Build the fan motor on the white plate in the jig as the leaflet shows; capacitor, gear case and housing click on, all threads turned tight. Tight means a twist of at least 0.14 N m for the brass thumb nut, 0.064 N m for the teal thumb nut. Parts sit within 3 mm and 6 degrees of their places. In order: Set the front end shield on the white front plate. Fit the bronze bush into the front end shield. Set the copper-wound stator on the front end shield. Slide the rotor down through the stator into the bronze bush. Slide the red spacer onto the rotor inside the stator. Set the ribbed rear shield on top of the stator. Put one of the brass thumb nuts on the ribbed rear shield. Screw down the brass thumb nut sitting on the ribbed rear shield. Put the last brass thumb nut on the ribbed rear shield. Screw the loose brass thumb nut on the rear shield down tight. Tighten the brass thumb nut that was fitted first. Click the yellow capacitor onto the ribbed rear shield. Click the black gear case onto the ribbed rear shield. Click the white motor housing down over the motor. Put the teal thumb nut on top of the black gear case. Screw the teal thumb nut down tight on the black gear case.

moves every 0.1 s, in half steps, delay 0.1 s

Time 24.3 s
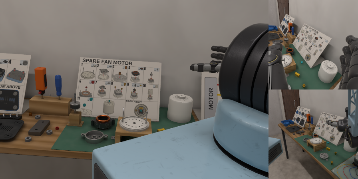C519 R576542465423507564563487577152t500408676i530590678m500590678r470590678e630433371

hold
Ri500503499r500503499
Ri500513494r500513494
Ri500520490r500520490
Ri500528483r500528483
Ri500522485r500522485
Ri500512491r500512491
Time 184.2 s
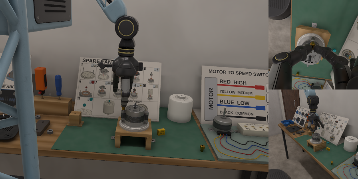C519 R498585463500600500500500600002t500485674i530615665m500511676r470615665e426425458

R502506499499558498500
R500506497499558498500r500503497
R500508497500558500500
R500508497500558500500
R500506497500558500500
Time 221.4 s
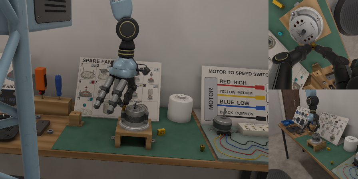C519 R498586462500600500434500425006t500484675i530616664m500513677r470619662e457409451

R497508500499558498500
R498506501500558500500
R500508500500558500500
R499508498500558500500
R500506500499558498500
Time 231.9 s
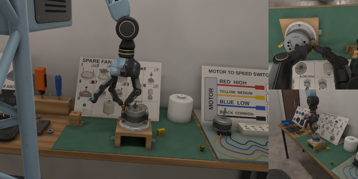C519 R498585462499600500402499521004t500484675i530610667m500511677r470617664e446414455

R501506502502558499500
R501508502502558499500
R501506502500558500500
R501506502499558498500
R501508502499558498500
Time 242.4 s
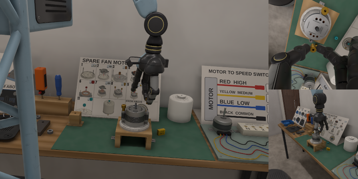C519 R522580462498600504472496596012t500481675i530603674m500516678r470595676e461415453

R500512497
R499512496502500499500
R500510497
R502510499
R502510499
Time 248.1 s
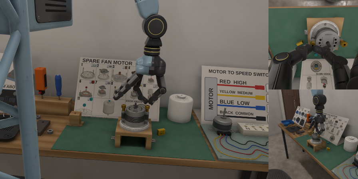C519 R522582461501600500400500491004t500485675i530621660m500512677r470621660e474408447

R497500500501392502500t500498501i500504496r500503497e557480469
R502500499500390503500i500501499r500503497e560484466
R502500499500386503500r500503497
R500500500501384502500
R499500498501386502500r500506495
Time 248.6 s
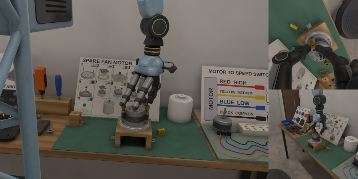C519 R522582461500600500457500409009t500483676i530625657m500515678r470618663e488404439

R500500500500386500500
R501500502500394500500r500505496
R501498502500408503500r500503497
R502498499500418503500
R500500500501420502500
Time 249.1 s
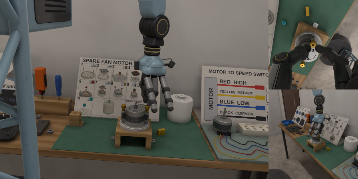C519 R523582461500600500547500412009t500483676i530625657m500515678r470624657e496403434

R498500501500418500500
R498500501500426500500
R500500500500456500500
hold
hold
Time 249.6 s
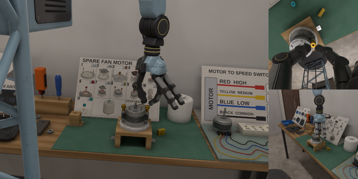C519 R523582461501600500584499445009t500483676i530625657m500515678r470625657e496403434

R500500500500500500500
hold
hold
R500502500t500502500m500499500
R499512498t500503499i500499501m500496498r500499501
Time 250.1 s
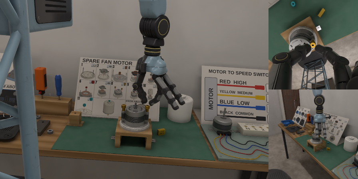C519 R523582461501600500584499446008t500483676i530625657m500514678r470625657e496404434

R499520498500506500500t500507497i500495504m500489495r500494505
R500518500500526500500t500501499i500499500m500498499r500500501
R500512500500546500500t500499501i500501499m500503502r500501499
R497510500500556500500t500502500i500502499m500498500r500501499
R500508500500558500500t500509497i500496504m500488496r500494505
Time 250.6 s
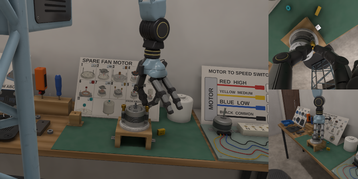C519 R523584461500600500566500424002t500485675i530624657m500511676r470623658e495406436

R500508500500558500500t500516493i500493506m500478490r500492506
R499508498500558500500t500514494i500493506m500479490r500492506
R497508500500558500500t500508496i500492506m500483492r500492506
R497508500499558498500t500506497i500492506m500487494r500492505
R497508500499558498500t500504498i500492506m500489495r500492505
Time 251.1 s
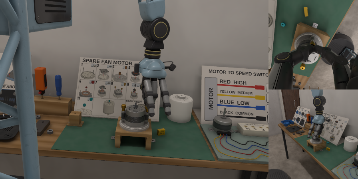C519 R523584461500600501518500402000t500489673i530613666m500509676r470612667e490406440

R498508501499558498500t500504499i500492505m500490496r500492505
R498506501500558500500r500492505
R498506501500558500500i500497502r500492504
R500508500500558500500i500495502r500491504
R500508500497558500500t500503499m500491497r500493504
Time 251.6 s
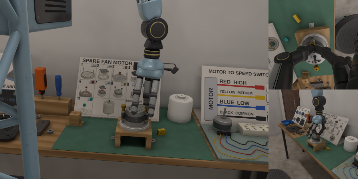C519 R522584461500600501466501406000t500489673i530605672m500509676r470599674e483408443

R500508500497558500500t500502499i500497502m500493497
R500508500499558498500t500501500i500495502m500494498
R500508500500558500500m500495498
R502506499500558500500i500498501
R502506499499558498500i500497501
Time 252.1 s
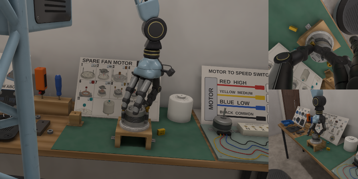C519 R522584461500600500424500436000t500489673i530597675m500509676r470595677e474411448

R502508499499558498500
R502508499500558500500
R502508499500558500500
R502506499499558498500
R502506499499558498500
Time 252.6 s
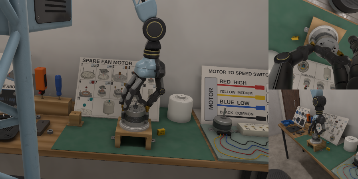C519 R522584461500600501401501483000t500489673i530595676m500510676r470595677e466414452

R502508499500558500500
R503508498500558500500
R503506498500558500500
R503506498499558498500m500495498
R503508498497558500500
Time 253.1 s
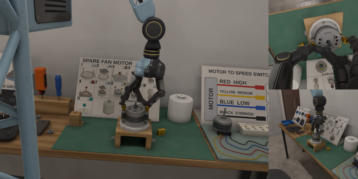C519 R522584462500600501406500535000t500490673i530595676m500510676r470595677e459418455

R503508498500558500500
R502508499500558500500
R502506499500560500500t500501499m500492497
R502506499499558498500t500502499m500491497
R503508498499558498500
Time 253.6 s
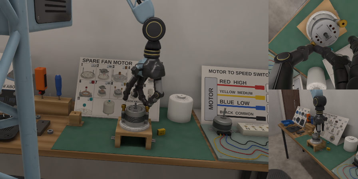C519 R522585462500600500437500577000t500490673i530595676m500510676r470595677e454422457

R502508496500558500500t500504499m500489496
R502508496500558500500t500505498m500488495
R502506496500558500500m500487495
R502508496499558498500m500488495
R502508496499558498500
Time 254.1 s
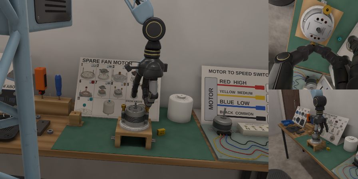C519 R522585462500600500484500599000t500490673i530595676m500510676r470595677e450425459

R502508496499558498500t500503499m500489496
R502506496500558500500
R502508496500558500500
R502508496500558500500
R502508496499558498500m500490496
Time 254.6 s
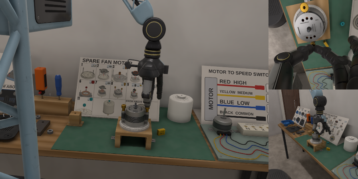C519 R522585462500600501536499593000t500490673i530595676m500510676r470595677e447428460

R502508496499558498500
R502508496500558500500t500502499m500491497
R502508496500558500500
R500506497500556500500
R500506497499536498500
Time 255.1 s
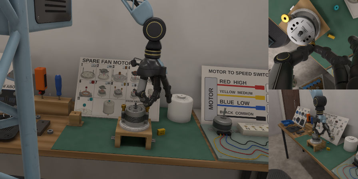C519 R523585462500600501578500563000t500489673i530595676m500510676r470595677e445430461

hold
hold
hold
R500496497i500503499m500492497r500503498
R500494497500494503500t500499501i500514493m500498500r500514492e510490497
R499496498500466503500t500495502i500517491m500504501r500520489e539466488
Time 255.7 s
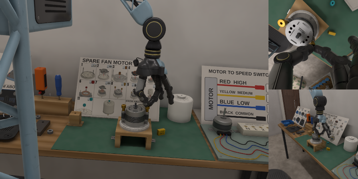C519 R523584461501600500581500559000t500489673i530596676m500509676r470596676e445429460

R499498498500434503500t500494503i500520487m500505502r500521487
R500498500500418500500t500495502i500516489m500505502r500516489e533472487
R498500501500414500500i500513489m500503501r500510491
R498498501500414500500r500505495
R500498500500414503500r500504497
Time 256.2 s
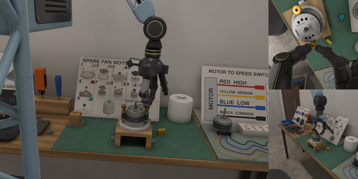C519 R522584461500600500530500595008t500484676i530622659m500515678r470622659e454422457

R499500498500414503500
R497502500500412500500i500501500
R497500500500412500500e530478487
R500498500501412502500
R502500499501412502500
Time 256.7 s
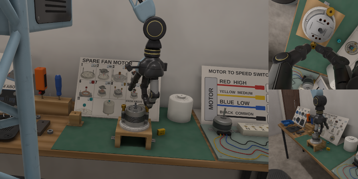C519 R522584461500600500452500588008t500483676i530625656m500515678r470625657e461417454

R500502497501410502500
R497500500500410500500
R497500500500408500500e540480479
R499500498501406502500
R502498499500402503500
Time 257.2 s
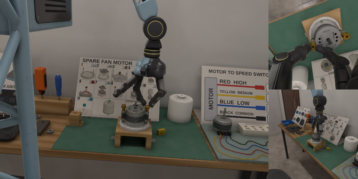C519 R522584461500600500403500522008t500483676i530625657m500515678r470625657e472411449

R500500497500400503500e549482475
R498500501501402502500
R502498499501414502500
R500500497501424502500
R499500498501426502500
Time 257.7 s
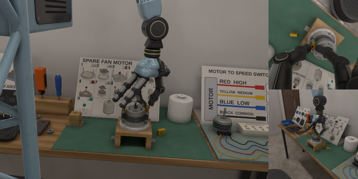C519 R522584461499600500416499446008t500483676i530625657m500515678r470625657e481408444

R500500500501412502500
R500500500501394502500
R500500500501386502500
R500500500501390502500
R500500500501402502500
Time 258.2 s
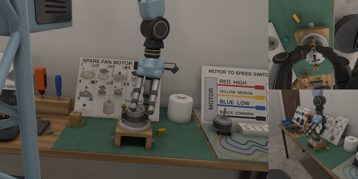C519 R522584461499600500498500400008t500483676i530625657m500515678r470625657e493405437

R501500502501412502500
R503500500501418502500
R500500500501420502500
R500500500501420502500
R500500500500438500500
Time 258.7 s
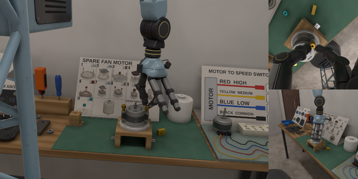C519 R523584461499600500565500424008t500483676i530625657m500515678r470625657e498405434

R500500500500470500500
hold
hold
Rt500501500m500498500
R500508500t500503499m500495499r500499501
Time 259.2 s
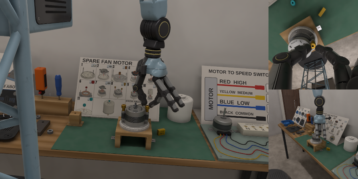C519 R523584461500600500584500446008t500483676i530625657m500515678r470625657e498405434

R500514500500504500500t500501500m500499500r500500499
R500514500500524500500r500500499
R499512498500544500500r500501499
R499510498499556498500t500501500
R499508498499558498500t500503499m500495499r500499501
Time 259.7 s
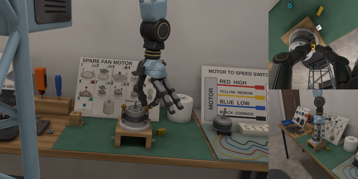C519 R522585461499600500571501429007t500484676i530625657m500514678r470625656e496406436

R499506498499558498500t500505498i500497502m500492497r500495505
R500508497499558498500i500495504r500493506
R502508499500558500500t500504499i500496504m500493498r500493506
R502508499500558500500i500493506m500494498
R502506499497558500500r500496503
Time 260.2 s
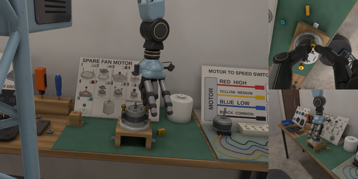C519 R522585461499600500525501403005t500484675i530620661m500513677r470618663e491407439

R499508498497558500500i500497502
R499508498499558498500i500501499
R502506496499558498500i500501499r500498501
R500508497499560498500i500498501m500495499
R500508497499560498500
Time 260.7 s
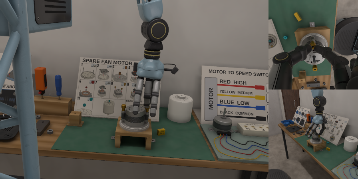C519 R522585461499600500473500404004t500484675i530616664m500512677r470614665e483409444

R500508497499558498500
R500508497497558500500
R500508497497558500500r500499501
R500508497499558498500i500499501
R500508497500558500500
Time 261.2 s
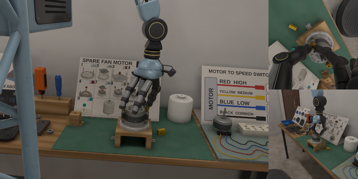C519 R522585461500600500428500431005t500484675i530614666m500512677r470613666e474411449

R500508497500558500500i500498501r500499501
R500508497497558500500i500498501r500498501
R500506497497558500500
R500508497499558498500i500499501
R500508497500558500500
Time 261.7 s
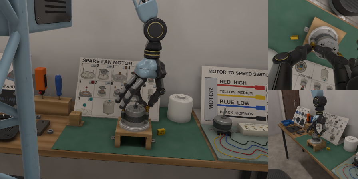C519 R522585462500600500403500476004t500485675i530611667m500512677r470611667e466415452

R499508496500558500500i500499501r500499501
R500508497499558498500i500499501m500495498
R500508497497558500500i500499501
R499508498497558500500i500498501r500498501
R500508497500558500500
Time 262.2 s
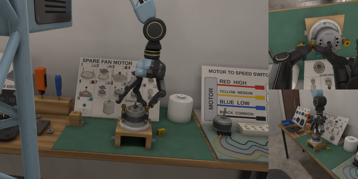C519 R522585462500600500404500528004t500485675i530610668m500512677r470610668e459419456

R500508497500558500500i500500499r500500499
R500506497499560498500i500502499r500502499
R499508498499558498500
R499508498500558500500i500502499r500502499
R499508498500558500500
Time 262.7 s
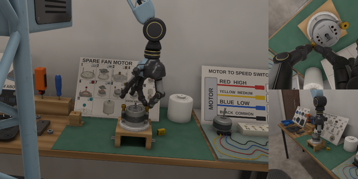C519 R522585462500600500432500573004t500485675i530611668m500513677r470611668e454423457

R499508498500558500500
R499506498497558500500
R499508498498558501500
R499508498500558500500
R499508498500558500500
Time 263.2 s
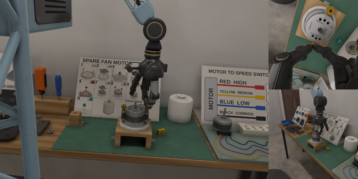C519 R522585462499600500478500597004t500485675i530611667m500513677r470611667e450426459

R500508500499558498500
R500508500499558498500
R499508498500558500500
R499508498500558500500
R500508500500558500500
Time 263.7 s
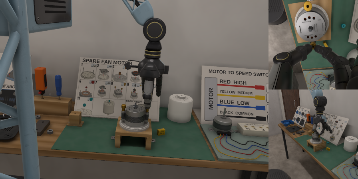C519 R522585461500600500530500595004t500485675i530611667m500513677r470611667e447429460

R500508500500558500500i500501499r500501499
R500508500500558500500
R500508500499558498500
R500508500499556498500
R500508500500538500500
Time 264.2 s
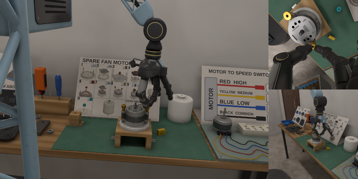C519 R523585461500600499574501568004t500485675i530612666m500512677r470612666e445431461

hold
hold
hold
R500496503t500502499m500498499
R500494503500496497500t500501500m500499500e502488496
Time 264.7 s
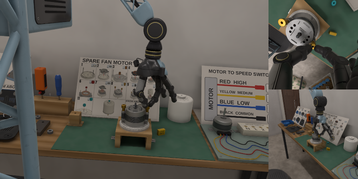C519 R523585461499600500581501559003t500485675i530612666m500512677r470612666e445431461

R500496503502466499500t500499500m500501500e529466488
R498498501500434500500e542462485
R501498502500418500500
R498500501500414500500t500498501i500506496m500501501r500506496
R497500500498414501500i500509494m500502501r500509494
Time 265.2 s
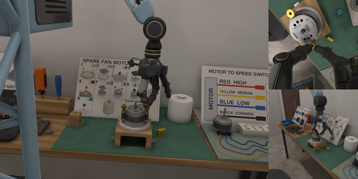C519 R523584462500600500545500589004t500485675i530612666m500512677r470612666e452424458

R500500500498416501500i500509493r500509494
R500500500501416502500t500499500i500506495r500506495
R500500500501416502500t500499500m500501501r500503497
R499500498500414500500i500505496r500502498e529480488
R497500500500412500500r500503497
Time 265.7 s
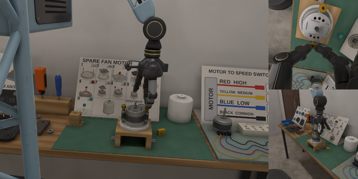C519 R522584462500600500468500595008t500483676i530621661m500514678r470620661e458419456

R499500498498412501500r500503497
R499500498498410501500r500505496e536480485
R500500500500410500500
R500498500501408502500
R499500498500406503500
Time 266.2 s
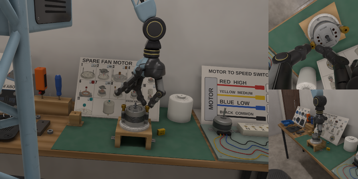C519 R522584462501600500412501548008t500483676i530625657m500515678r470621660e465415452

R499500498500404503500
R500500500501404502500e550478474
R499500498501404502500
R500500500500414500500
R500500500500424500500
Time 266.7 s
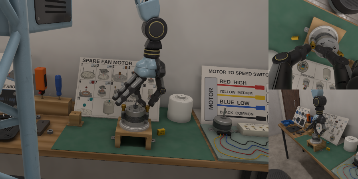C519 R522584461500600500411500455008t500483676i530625657m500515678r470623659e479409446

R500500500501426502500
R500500497500414503500
R502500499501398502500
R500500500501388502500
R500498500501386502500
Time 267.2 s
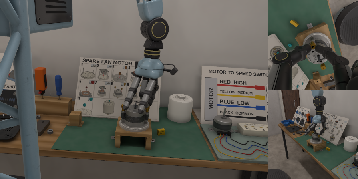C519 R522584461500600500472500404008t500483676i530625657m500515678r470623659e489406440

R502500499500386500500
R500500500500388500500
R498500501500398503500
R500500500500412503500
R502500499501426502500
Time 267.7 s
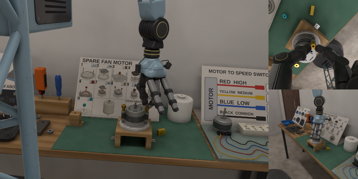C519 R522584461500600500566500425008t500483676i530625657m500515678r470623659e497405435

R500500500500456500500
R500500500500486500500
hold
hold
Rm500499500
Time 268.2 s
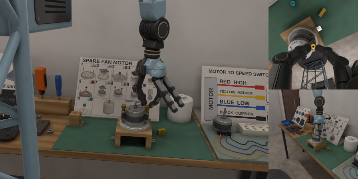C519 R523584461500600500584500446008t500483676i530625657m500515678r470623659e497405435

R500508500t500503499i500498501m500494498r500501499
R499514498500506500500t500501500i500499500m500499500r500502498
R499514498500526500500t500501500i500501499
R499512498500546500500i500502499m500498500r500502498
R499510498500556500500t500504498i500498502m500492497r500500499
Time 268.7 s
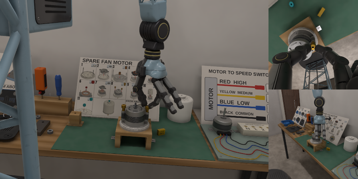C519 R523585461500600500577500436007t500483676i530625657m500514678r470622659e496406436

R499508498500558500500i500493506r500498501
R499508498499558498500r500498501
R499506498499558498500t500504499i500494505
R499506498500558500500m500494498
R499508498500558500500
